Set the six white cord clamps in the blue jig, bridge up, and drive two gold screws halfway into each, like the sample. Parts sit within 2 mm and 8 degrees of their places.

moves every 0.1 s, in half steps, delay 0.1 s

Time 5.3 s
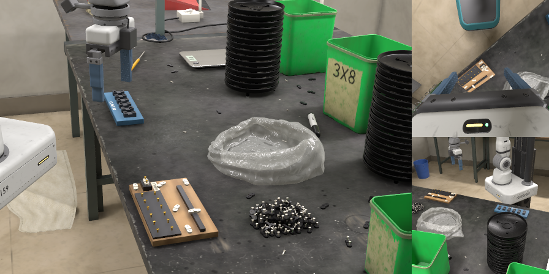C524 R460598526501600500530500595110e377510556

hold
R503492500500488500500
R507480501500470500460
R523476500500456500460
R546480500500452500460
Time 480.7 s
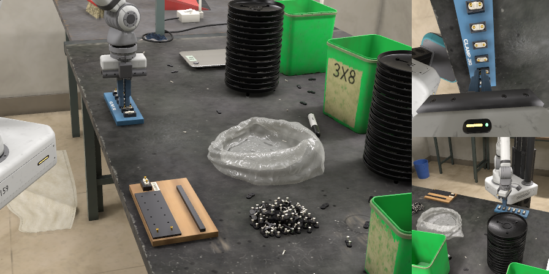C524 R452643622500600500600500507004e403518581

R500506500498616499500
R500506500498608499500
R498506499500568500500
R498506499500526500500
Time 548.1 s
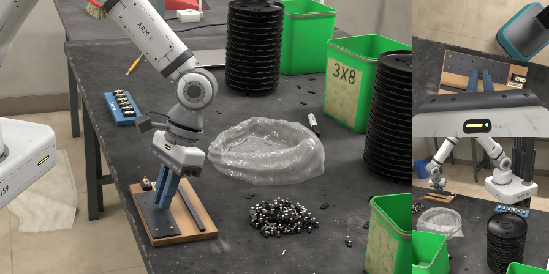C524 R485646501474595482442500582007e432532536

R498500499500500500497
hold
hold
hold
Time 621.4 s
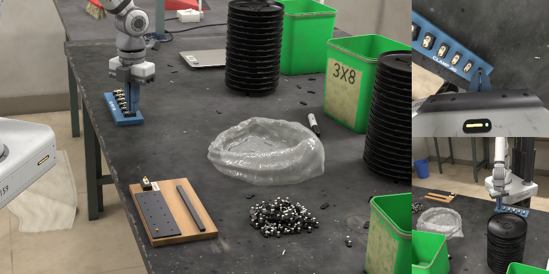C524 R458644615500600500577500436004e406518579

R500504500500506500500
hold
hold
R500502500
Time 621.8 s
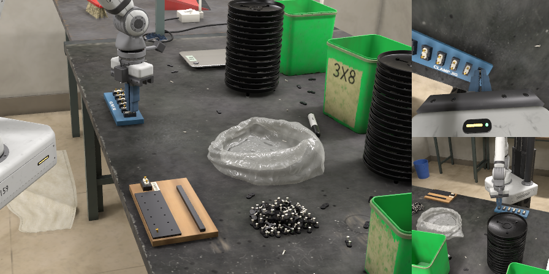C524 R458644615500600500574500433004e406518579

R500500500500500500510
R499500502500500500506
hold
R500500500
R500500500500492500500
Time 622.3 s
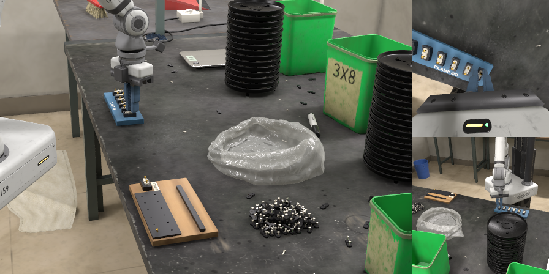C524 R458644615500600500574500433010e406518579

R500498500500452500500
R500496500500408500500
R500496500500384500500
R500498500500380500500
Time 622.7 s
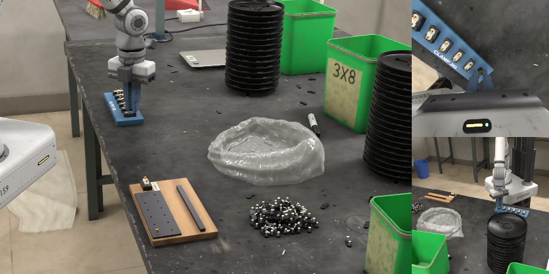C524 R458643615500600500598500482010e405518579

R500500500500380500500
R500500500500380500500
R500500500502378501500
R500500500502378501500
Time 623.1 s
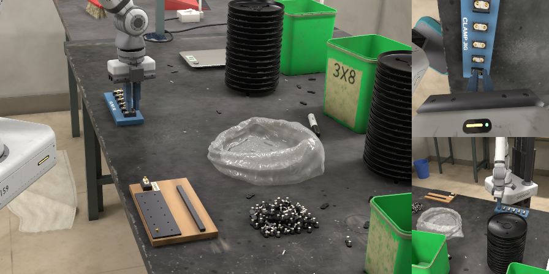C524 R458643615500600500576500565010e405518579

R500500500500380500500
R500500500500380500500
R500500500500380500500
R501500498500380500500
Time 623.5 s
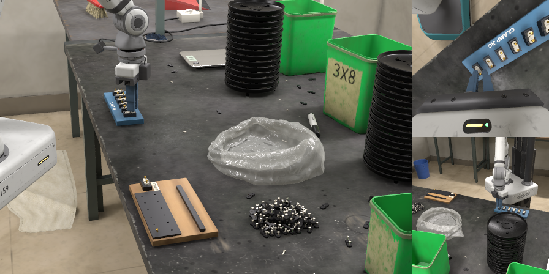C524 R458644615500600500499500600010e405518579

R500500500500378500500
R500500500500378500500
R500500500500380500500
R500500500500380500500
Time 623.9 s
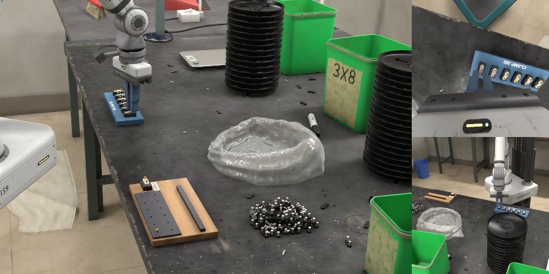C524 R458644615500600500422500563010e405518579

R500500500500380500500
R500500500500380500500
R500500500500378500500
R500498500500378500500
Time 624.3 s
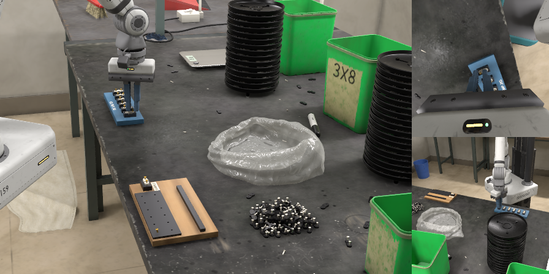C524 R458644615500600500402500479010e406518579

R500498500500380500500
R500500500500380500500
R500502500500380500500
R500500500500380500500
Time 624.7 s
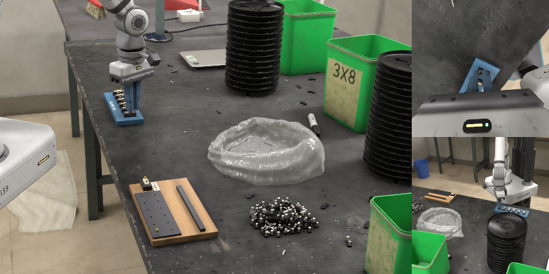C524 R458644615500600500453500411010e406518579

R498500499500378500500
R500500500500384500500
R500500500500418500500
R500500500500454500490
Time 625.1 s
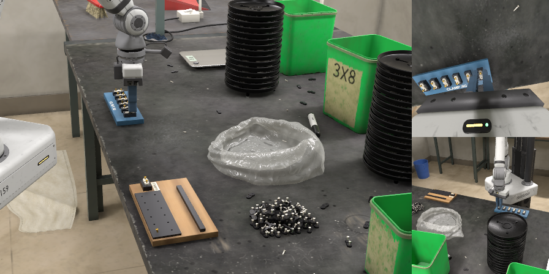C524 R458644615500600500529500404010e405518579

R500500500500480500500
R500500500
hold
hold
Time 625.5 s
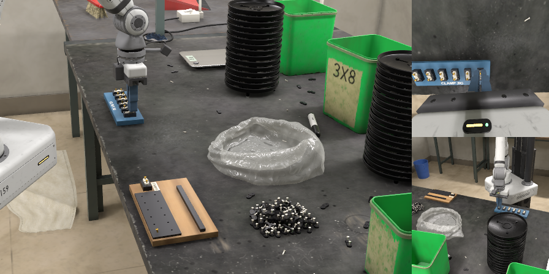C524 R458644615500600500537500407003e405518579

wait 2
R500502500
R500504500500508500500
R500504500500546500500
R500504500500588500500
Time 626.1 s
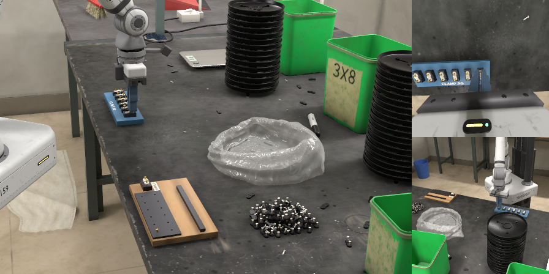C524 R458644615500600500525500403003e406518579

R500504500500610500500
R500504500500614500500
R500504500500616500500
R500504500500616500500
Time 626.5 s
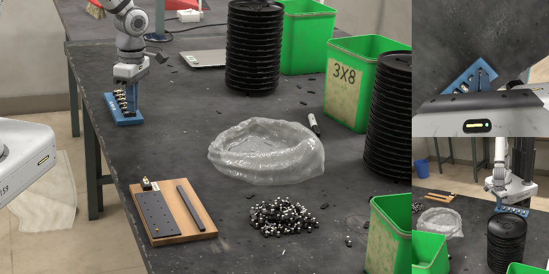C524 R458644615500600500447500415003e406518579

R500504500500616500500
R500504500500616500500
R500504500500616500500
R500504500499616502500
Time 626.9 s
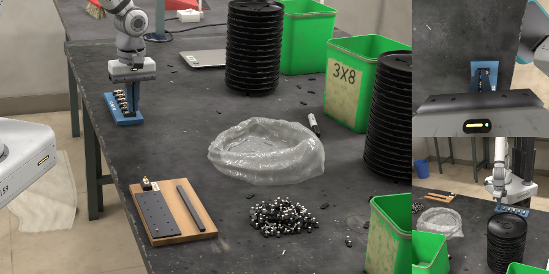C524 R458644615501600500402501482003e406518579

R499504502499616502500
R499504502500616500500
R499504502500616500500
R500504500500616500500
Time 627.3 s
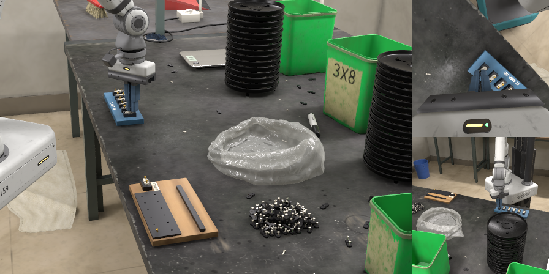C524 R458644615500600500421500561003e406518579

R500504500500614500500
R500504500500614500500
R500504500500616500500
R499504502500616500500
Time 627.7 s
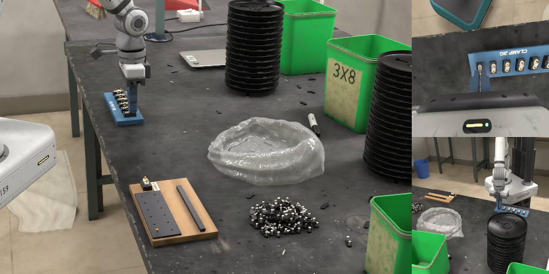C524 R458644615500600500492500600003e406518579

R499504502500616500500
R499504502500616500500
R500504500500616500500
R500504500500616500500
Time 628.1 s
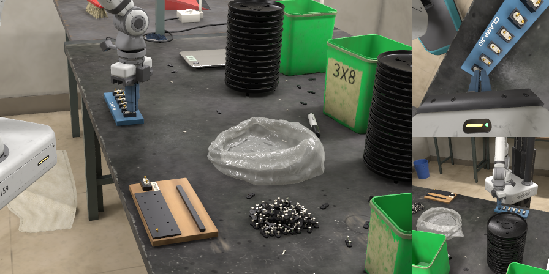C524 R458644615500600500568500573003e406518579

R500504500500616500500
R499504502500616500500
R499504502500616500500
R499504502500616500500
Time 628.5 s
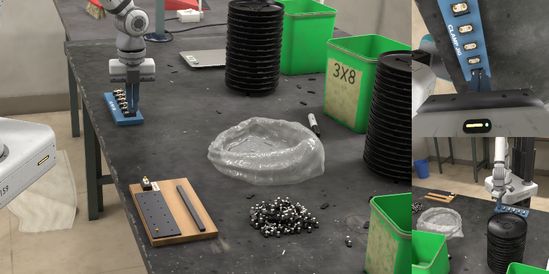C524 R458644615500600500600500498003e406518579

R500504500500616500500
R500504500500608500500
R499504502500568500500
R499504502500528500500
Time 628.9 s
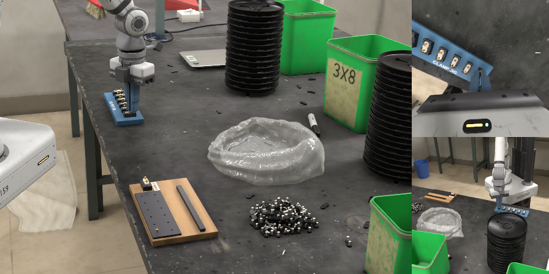C524 R458644615500600500575500434003e406518579

hold
hold
R499502502500500500510
R500500500500500500508
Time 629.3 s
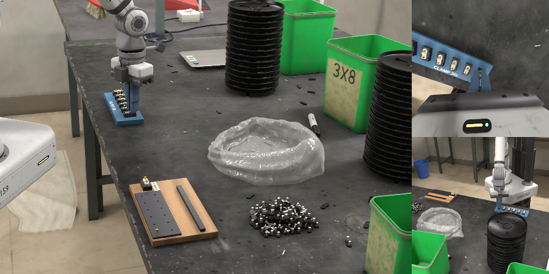C524 R458644615500600500573500432005e406518579

hold
hold
hold
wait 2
R498486499499478502500
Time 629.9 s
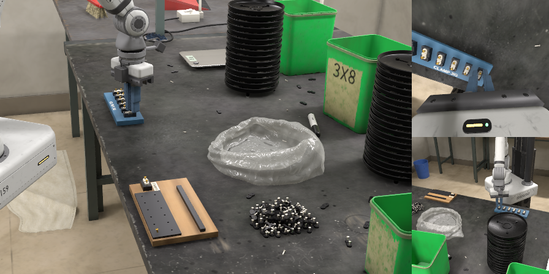C524 R458644615500600500573500432011e406518579

R501472493499454502500
R505464474497444500500
R510464447496444502500
R514468420496446502500
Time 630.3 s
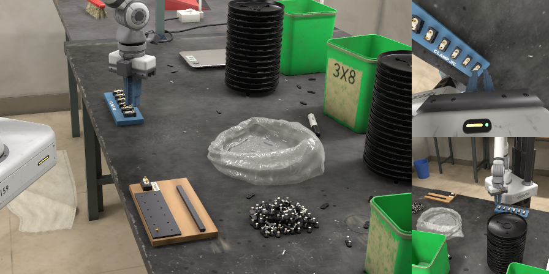C524 R459637609500600498593500463011e402516574

R519474401499446502500
R521478385497444500500
R524482374497444500500
R525486370496446499500
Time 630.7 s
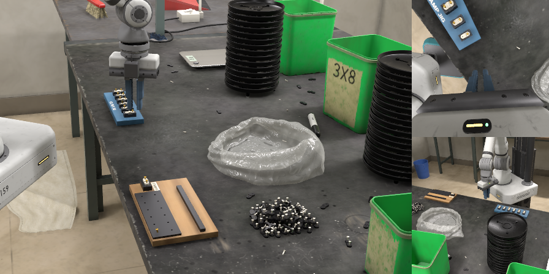C524 R464632586500600497600500502011e397513565

R526490368496446499500
R526494368496444499500
R528494370496444499500
R528496370496444499500
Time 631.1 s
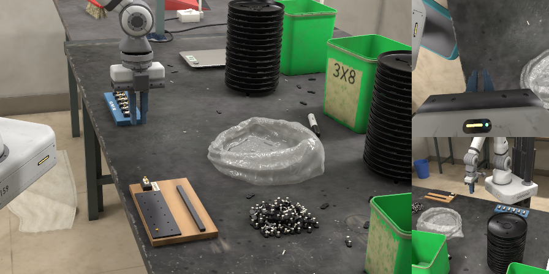C524 R469631558503600495591500542011e396513558

R528500370497444498500
R526502368497446498500
R528504370497446498500
R528506370497444498500
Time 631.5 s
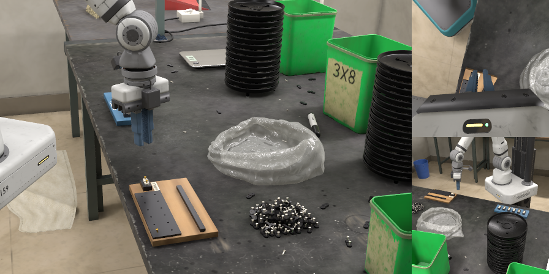C524 R475631531506600495567499574011e401514551

R528510370497444498500
R527512374496444495500
R525514380496444495500
R523516392498446496500
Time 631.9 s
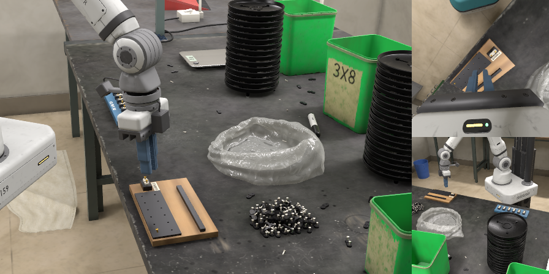C524 R480633505510599497532499595011e408518540

R522518403498446496500
R518520418498444496500
R516522431498444496500
R513522447500446497500
